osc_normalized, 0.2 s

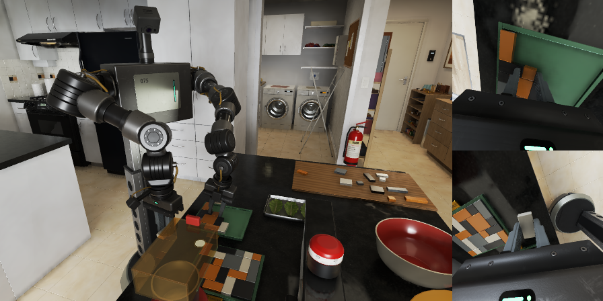R 605 -266 1012, 0 0 -100, -95 -31 0, 25. L 555 -34 941, -18 -10 -98, 84 50 -20, 30. Base. Camera 1172 -536 1496, -69 62 -36, 67 74 0

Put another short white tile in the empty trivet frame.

[0.000, 0.000, 0.000, 0.000, 0.000, 0.000, 0.62, 0.024, 0.015, 0.010, 0.000, 0.000, 0.000, 0.46, 0.000, 0.000, 0.000]
